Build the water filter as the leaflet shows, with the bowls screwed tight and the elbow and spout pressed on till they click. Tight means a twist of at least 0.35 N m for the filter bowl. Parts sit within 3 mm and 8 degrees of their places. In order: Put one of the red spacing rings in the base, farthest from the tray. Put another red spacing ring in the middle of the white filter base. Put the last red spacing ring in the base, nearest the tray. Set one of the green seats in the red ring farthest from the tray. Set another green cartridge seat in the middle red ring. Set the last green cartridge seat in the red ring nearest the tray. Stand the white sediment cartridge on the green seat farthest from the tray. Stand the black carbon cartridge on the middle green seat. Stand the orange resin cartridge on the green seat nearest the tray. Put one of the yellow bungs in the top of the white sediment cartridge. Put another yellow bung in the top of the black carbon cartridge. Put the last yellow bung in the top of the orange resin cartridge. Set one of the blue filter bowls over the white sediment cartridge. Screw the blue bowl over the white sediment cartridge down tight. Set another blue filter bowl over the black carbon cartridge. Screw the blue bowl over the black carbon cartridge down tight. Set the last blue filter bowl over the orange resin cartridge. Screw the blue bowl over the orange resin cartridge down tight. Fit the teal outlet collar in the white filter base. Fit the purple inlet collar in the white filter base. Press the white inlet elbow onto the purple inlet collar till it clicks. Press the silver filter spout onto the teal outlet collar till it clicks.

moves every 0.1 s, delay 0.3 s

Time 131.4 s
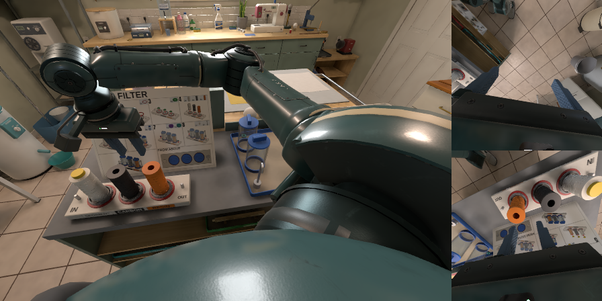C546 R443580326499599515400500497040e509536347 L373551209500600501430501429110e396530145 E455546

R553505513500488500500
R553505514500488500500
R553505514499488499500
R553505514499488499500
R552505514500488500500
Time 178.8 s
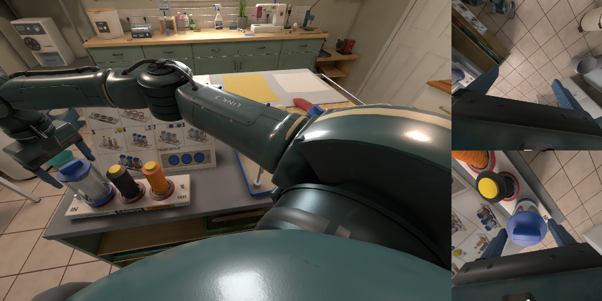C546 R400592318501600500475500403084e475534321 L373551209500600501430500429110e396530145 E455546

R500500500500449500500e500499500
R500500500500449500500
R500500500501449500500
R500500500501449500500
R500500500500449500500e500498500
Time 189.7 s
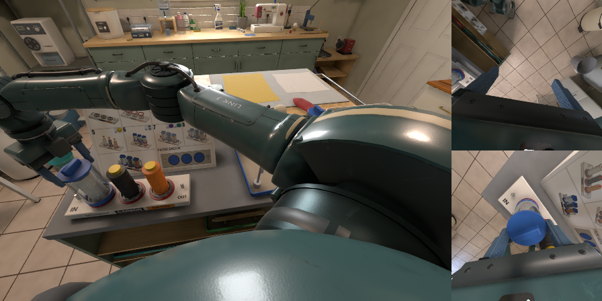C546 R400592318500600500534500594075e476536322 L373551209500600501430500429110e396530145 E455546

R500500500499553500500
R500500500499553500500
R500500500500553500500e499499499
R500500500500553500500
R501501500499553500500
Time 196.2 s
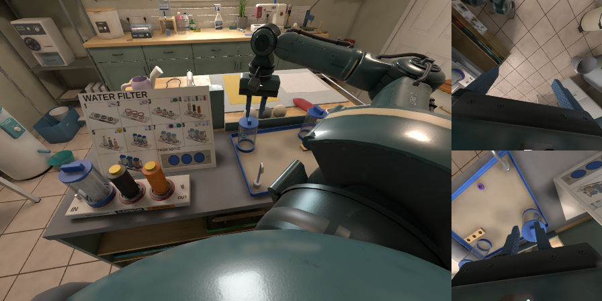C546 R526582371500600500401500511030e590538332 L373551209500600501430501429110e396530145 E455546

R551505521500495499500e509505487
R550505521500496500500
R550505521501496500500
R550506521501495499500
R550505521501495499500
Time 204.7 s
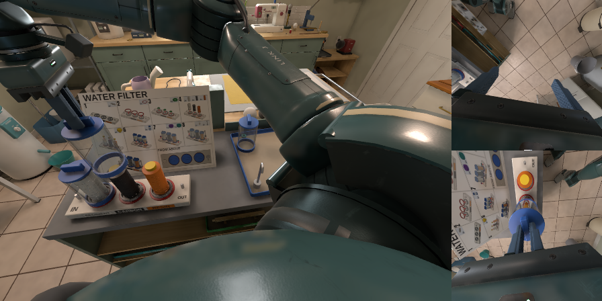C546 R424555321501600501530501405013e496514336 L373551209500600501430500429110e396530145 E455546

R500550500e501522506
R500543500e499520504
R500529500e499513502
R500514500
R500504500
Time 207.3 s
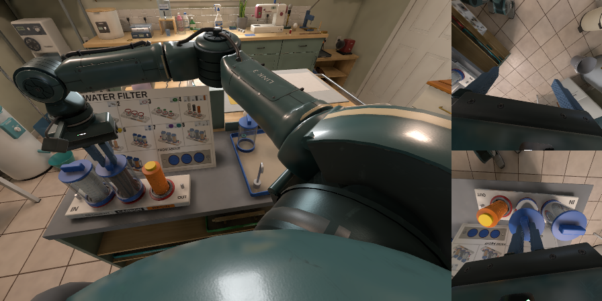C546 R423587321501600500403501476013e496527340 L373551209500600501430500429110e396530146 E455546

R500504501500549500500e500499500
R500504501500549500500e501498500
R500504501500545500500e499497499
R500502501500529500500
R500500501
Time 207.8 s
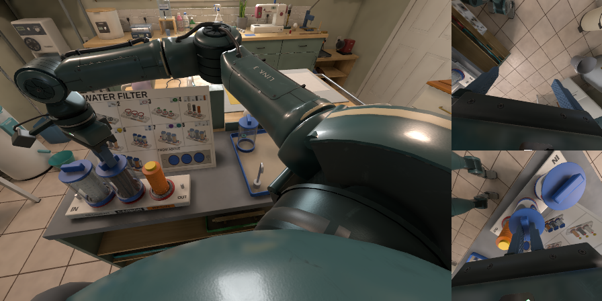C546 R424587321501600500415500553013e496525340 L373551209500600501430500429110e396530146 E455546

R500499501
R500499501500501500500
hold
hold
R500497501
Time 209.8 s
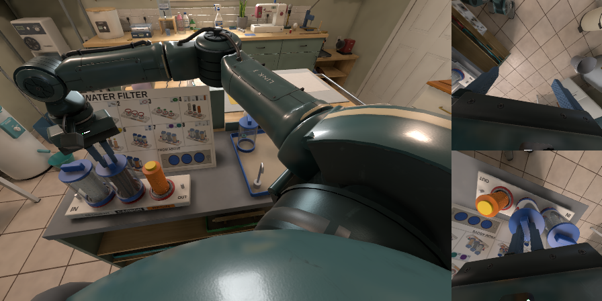C546 R424586321501600500432501427013e497527340 L373551209500600501430500429110e396530145 E455546

R500496500500452500500e501499500
R500496500500455500500e501500500
R500496500500472500500
R500496500500490500500
hold
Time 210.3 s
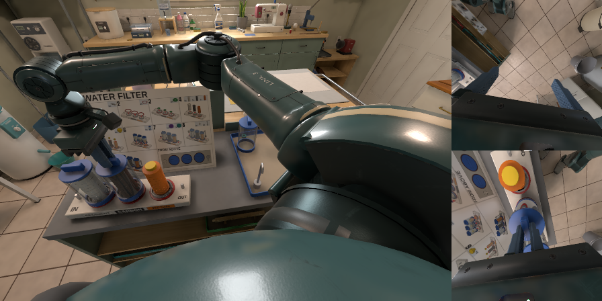C546 R424586321501600500514500401013e496529340 L373551209500600501430500429110e396530145 E455546

hold
hold
hold
R501501499
R501502499
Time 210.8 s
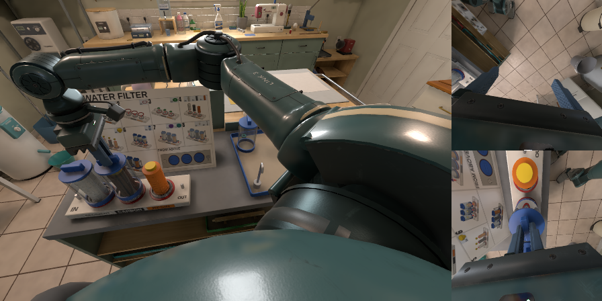C546 R423585322501600500531500405013e496529340 L373551209500600501430500429110e396530145 E455546

hold
hold
hold
R500500499
R500502500
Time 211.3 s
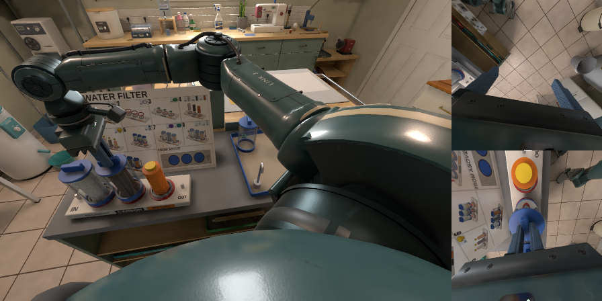C546 R424586321501600500530499405013e496529340 L373551209500600501430500429110e396530145 E455546

R500503500
R500503500
R500505500
R500506500500504500500
R500506500500523500500
R500506501500543500500
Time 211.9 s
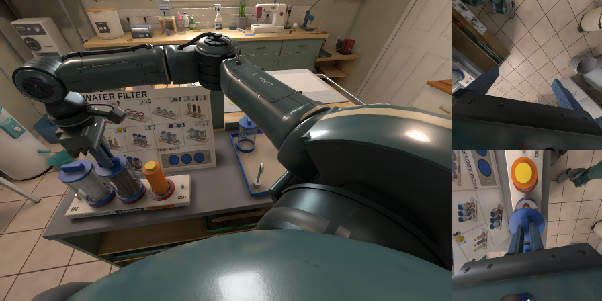C546 R424586321501600500530500405013e496530340 L373551209500600501430500429110e396530145 E455546

R500506501500553500500e500498500
R500506500500555500500e501496500
R500506500500555500500e500499500
R500506500500555500500
R500506500499556500500
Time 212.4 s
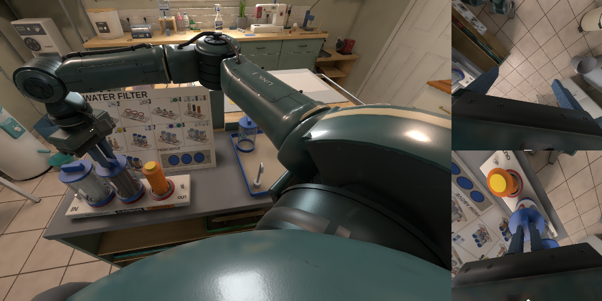C546 R423587321501600500459500409013e496528340 L373551209500600501430500429110e396530146 E455546

R500506500499555499500e501498500
R500506500499555499500e499496499
R500506500499555499500
R499506500499556499500
R499506500499555499500
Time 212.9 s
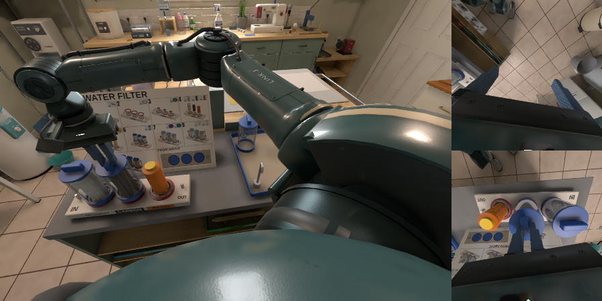C546 R423587321501600500403501478013e496527340 L373551209500600501430500429110e396530146 E455546

R499506500499555500500e499496499
R499505500499552500500
R499503500499532500500
R499501500499512500500
hold
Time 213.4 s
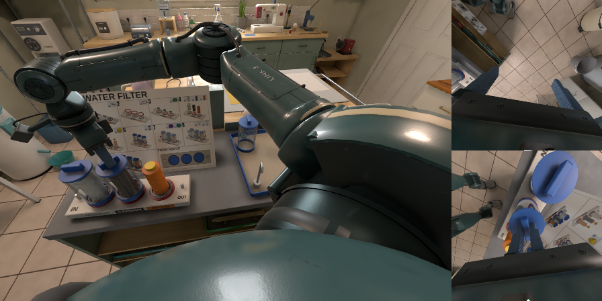C546 R423587321501600500430500571013e496525339 L373551209500600501430500429110e396530146 E455546

R499500500
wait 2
R499498500
R499496500499497500500
R499495500499478500500
R499495500499457500500
R499495500500447500500e500502500
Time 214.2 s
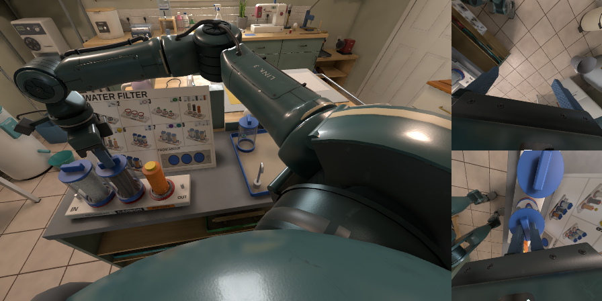C546 R424587321501600500445500583013e496524339 L373551209500600501430500429110e396530145 E455546

R499495500500445501500e499501500
R499496500499445501500e499501500
R500496500499445501500e501502501
R500496500500445501500e500503501
R500496500499445501500e500503501
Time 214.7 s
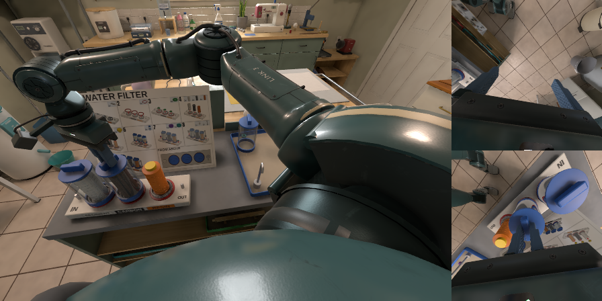C546 R424587321501600500403501525013e496526339 L373551209500600501430500429110e396530145 E455546

R500496500499445501500e499501500
R500496500500446501500
R500496500500445501500
R500496500499445500500
R500497500499446501500e499500500
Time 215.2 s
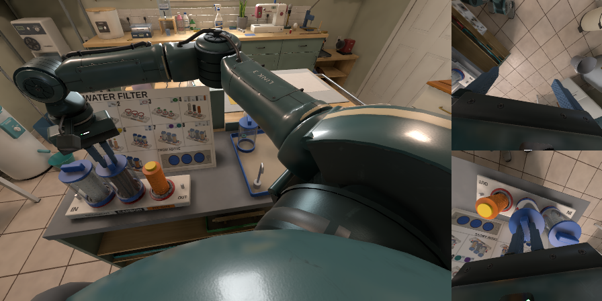C546 R424586321501600500429501430013e496528340 L373551209500600501430500429110e396530145 E455546

R500497500500449501500
R500497500500468501500
hold
hold
hold
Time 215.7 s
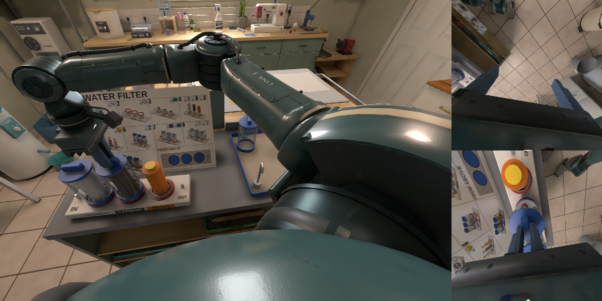C546 R424586321501600500521500402013e496529340 L373551209500600501430500429110e396530145 E455546

R500498500
R500499501499500501500
R500501501
R500503500
R500504500
R500505500500504500500
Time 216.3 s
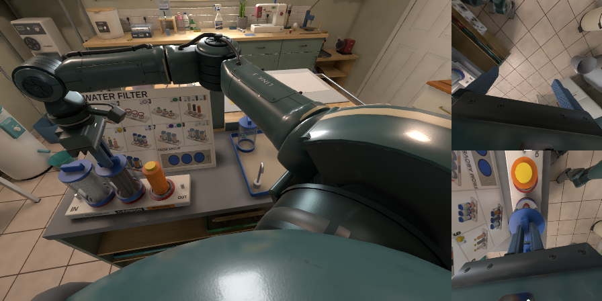C546 R424586321501600500531499405013e496530340 L373551209500600501430500429110e396530145 E455546

R500506500500523500500
R500506500500543500500e499501500
R500506500500553500500e500498500
R500506501499555500500e502498501
R500505501499556500500e501501501
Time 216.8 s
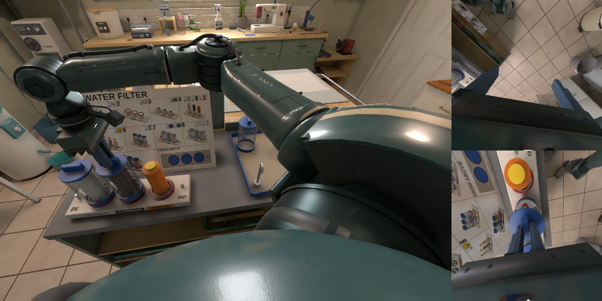C546 R423586322501600500508500400013e496530340 L373551209500600501430500429110e396530146 E455546

R500505501499555500500e501501501
R500505501499555499500e500499500
R500505501499555499500e501498500
R500505501499556499500e500500500
R500505501499556499500e500500500
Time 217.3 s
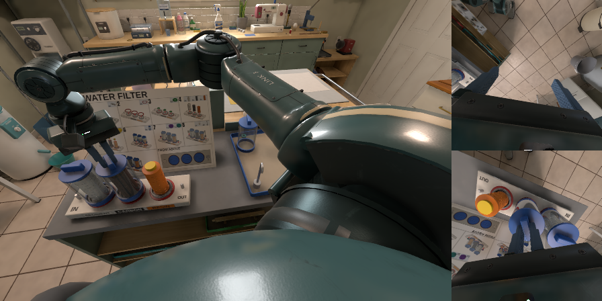C546 R423587321500600500420500440013e496529340 L373551209500600501430500429110e396530146 E455546

R500505501499556499500e501498500
R500505501499556499500e501499500
R500505501499556499500e501499500
R500504501499552499500e501499500
R500502501499533500500e500498500
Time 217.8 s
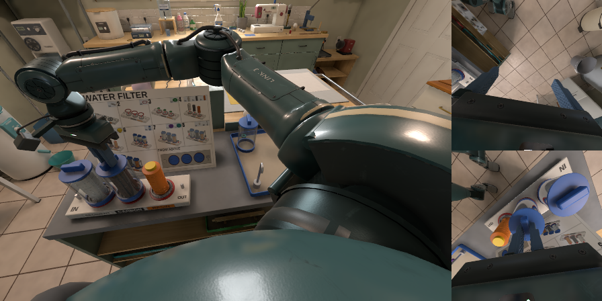C546 R423587321500600500407500537013e496527340 L373551209500600501430500429110e396530146 E455546

R500500501
hold
R500500501499501500500
hold
hold
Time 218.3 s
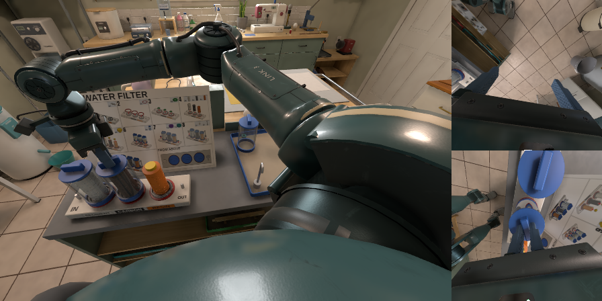C546 R424587321500600500444500583013e497525340 L373551209500600501430500429110e396530145 E455546

R500497500
R500495500499497500500
R500495500499478500500
R500495500499457500500
R500495500500448501500e499501500
R500495500500446501500e500499500
R500495500500445501500e499501500
R500495500500445501500e501503501
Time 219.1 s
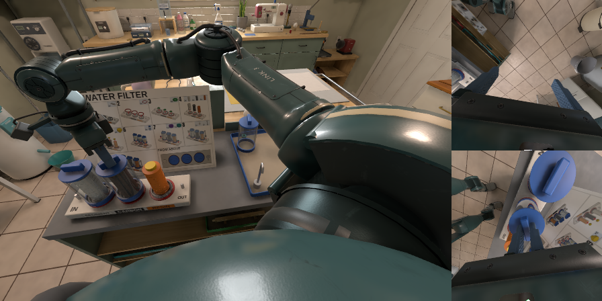C546 R424587321501600499420501561013e497526340 L373551209500600501430500429110e396530145 E455546

R500495500500445501500e501503501
R500495500500446501500e502501501
R500495500500446501500e500499500
R500496500500445501500e499501500
R500496500500445501500e502502501
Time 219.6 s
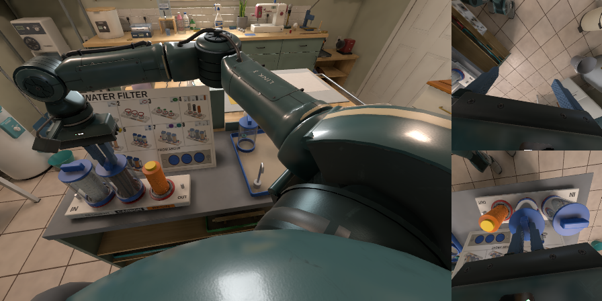C546 R424586321501600500407501464013e497528340 L373551209500600501430500429110e396530145 E455546

R500496500499446501500e502501501
R500496500499446501500e502501501
R500496499500449501500e502502501
R500496499500468501500e502502501
Re500500500
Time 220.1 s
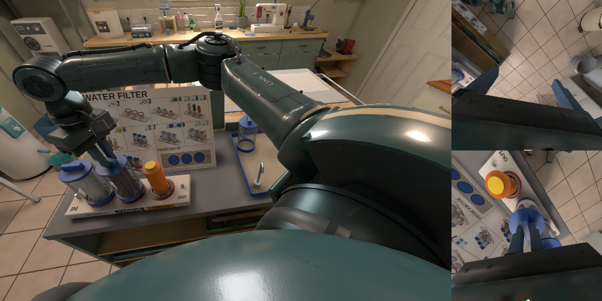C546 R424586321501600499482500402013e497529340 L373551209500600501430501429110e396530145 E455546

hold
R500501500500500500500
hold
hold
hold
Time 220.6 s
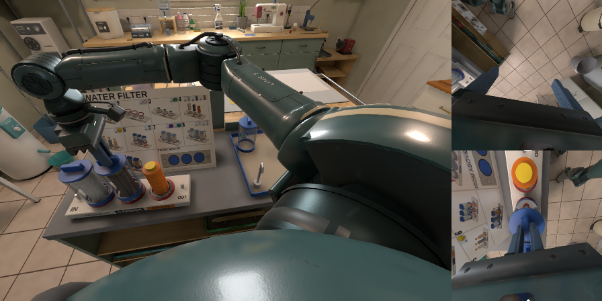C546 R424585321501600499530499405013e497529340 L373551209500600501430500429110e396530145 E455546

R500500499500500499500
R500501499
R500502500
R500503500
R500503500500504500500
R500502501500523500500
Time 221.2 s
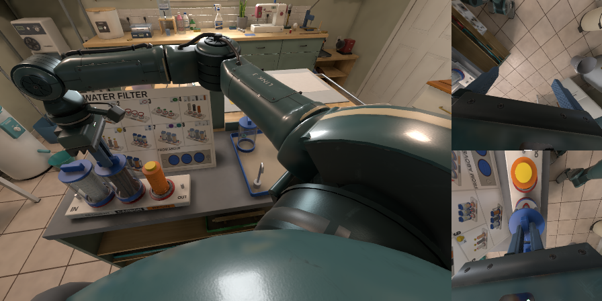C546 R424586321501600500530499405013e496530340 L373551209500600501430500429110e396530145 E455546

R500502501500543500500
R500502501500553500500e500497500
R500502501500555500500
R499502501500555499500
R499502501500555499500
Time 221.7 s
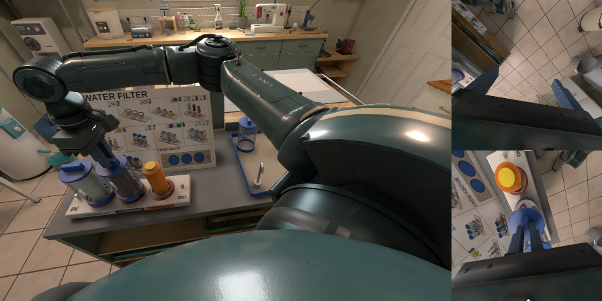C546 R424586321501600500488500401013e496530340 L373551209500600501430500429110e396530145 E455546

R500502501500555499500e499496499
R500502501500555499500
R500502501500556499500
R499502501500555499500
R499502501500555499500e500496499
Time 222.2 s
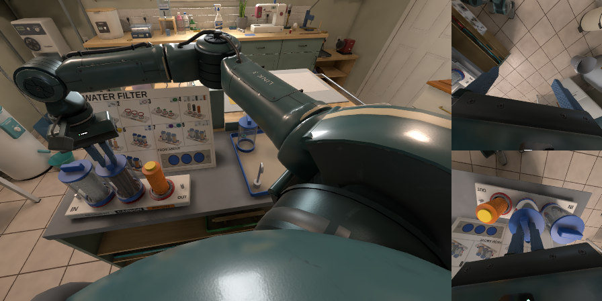C546 R424586321501600500405501468013e496528340 L373551209500600501430500429110e396530146 E455546

R499502501500555499500
R499502501500555499500
R499501501500551499500e498495498
R499499501500532499500
R499497500500512500500
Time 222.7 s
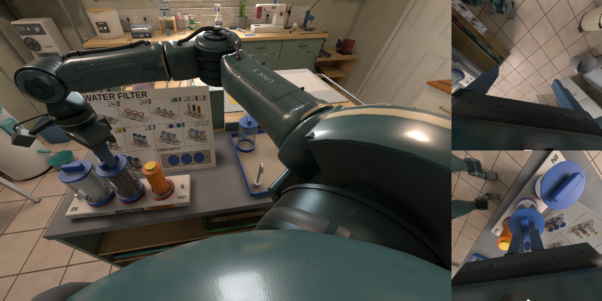C546 R423587321501600500417501556013e496527340 L373551209500600501430500429110e396530145 E455546

hold
R499496501
hold
hold
R499497500500500500540
R499497500500500500540
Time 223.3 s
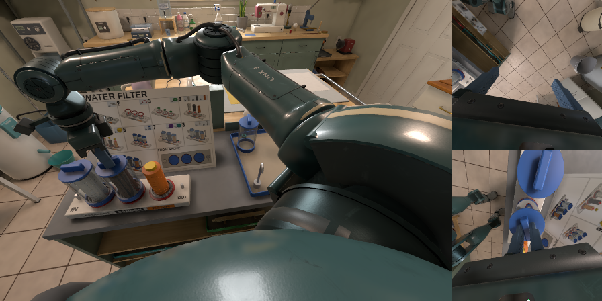C546 R424587321501600500445501583013e497525339 L373551209500600501430500429110e396530145 E455546

R500499500500500499540
R500500500500500499540
R500500500500500500540
R500500500500500500538
hold
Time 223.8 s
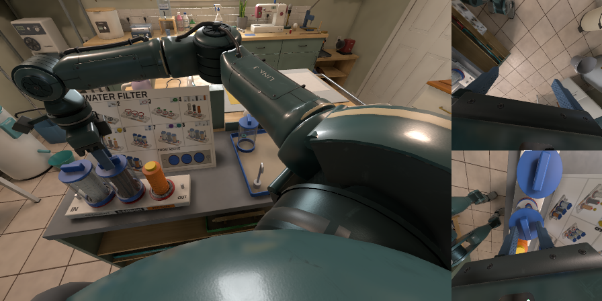C546 R423586321501600500445501583041e496525339 L373551209500600501430500429110e396530145 E455546

hold
hold
hold
R501506500
R501515500500500501500
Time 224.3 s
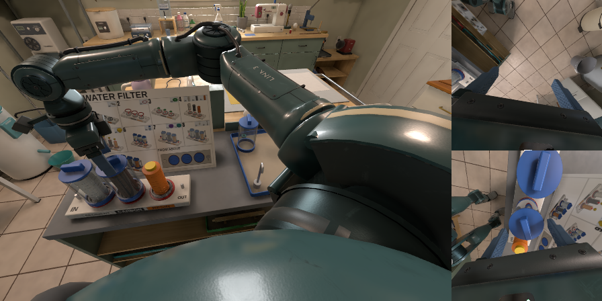C546 R423586321501600500445501583084e496525339 L373551209500600501430500429110e396530145 E455546

R501517500500488501500
R500509500501466500500
R500502500501451500500e500502500
R500500500500446500500
R500500500500446500500
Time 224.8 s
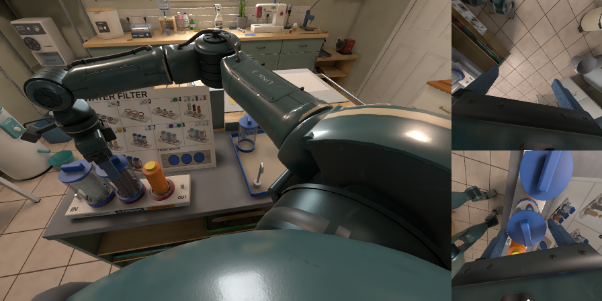C546 R424591321501600500427500568084e496529340 L373551209500600501430500429110e396530145 E455546

R500500500500445500500e502502501
R500500500500445500500
R500500500500446500500
R500500500500446500500e499502500
R500499501500446500500
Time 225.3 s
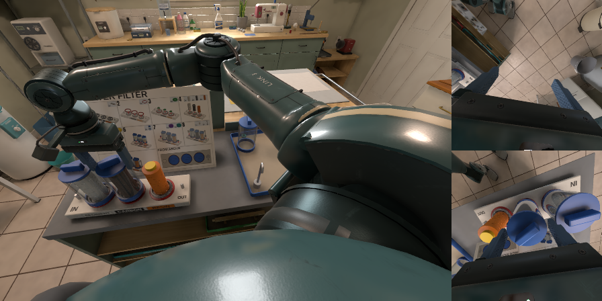C546 R424591321500600500401500483084e496530340 L373551209500600501430500429110e396530145 E455546

R500500500500445500500
R500501500500445500500e500501500
R500500500500445500500
R500499500500446500500
R500500500500446500500
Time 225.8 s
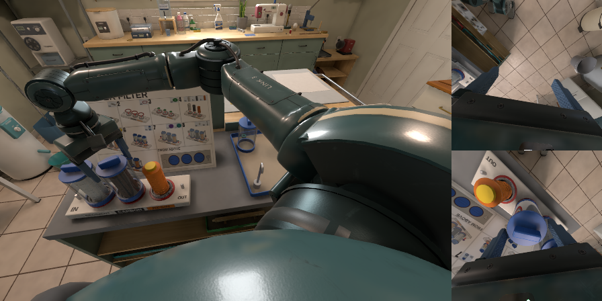C546 R424591321501600500463500407084e496532340 L373551209500600501430500429110e396530145 E455546

R500500500500445501500e502500501
R500500500501445501500
R501500500501445500500
R500500500500446500500e500502500
R500501500500446500500
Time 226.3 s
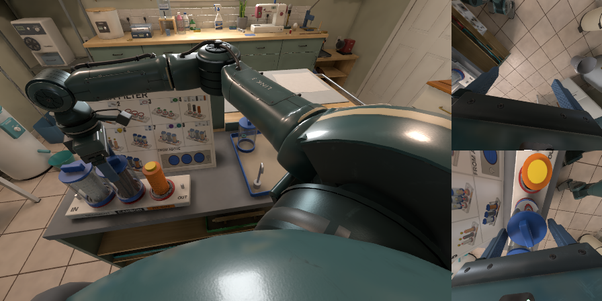C546 R424591321500600500560500420084e497533340 L373551209500600501430500429110e396530145 E455546

R500500500501446500500
R500500500500445500500e501498500
R500500500500445500500
R500499500500446500500
R500500500500446500500
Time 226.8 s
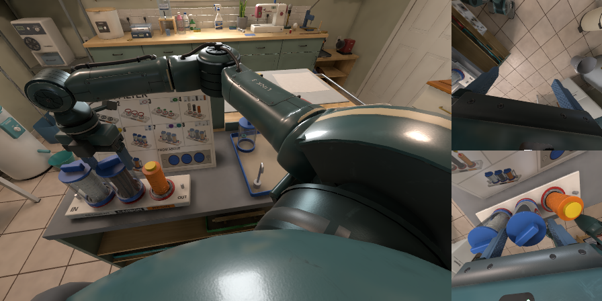C546 R424591321501600500600499509084e497534341 L373551209500600501430500429110e396530145 E455546

R499500500500445501500e499501500
R500500500500445500500
R500500500500446500500
R500501500500458500500e500501500
R500500500500480501500
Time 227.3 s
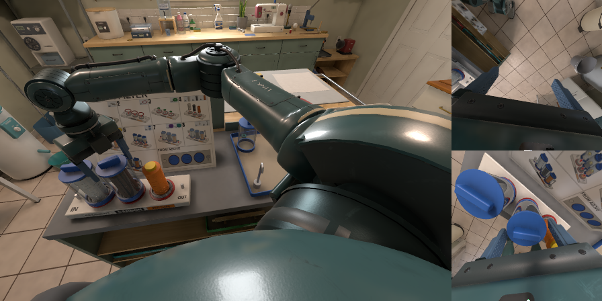C546 R424591321500600500544500590084e497534340 L373551209500600501430500429110e396530145 E455546

R500499500500494500500
hold
hold
R500500500500501500495
hold
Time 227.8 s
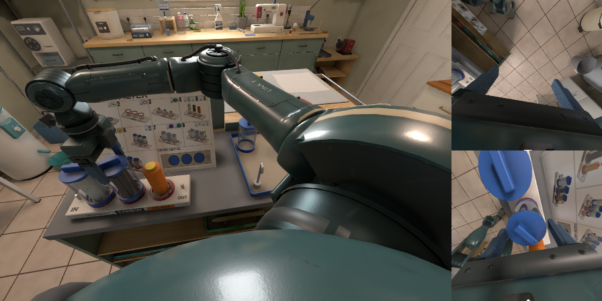C546 R424591321501600500496500600084e496535341 L373552209500600501430500429110e396530145 E455546

hold
R500500500500500500495
hold
R500500501500500500495
hold
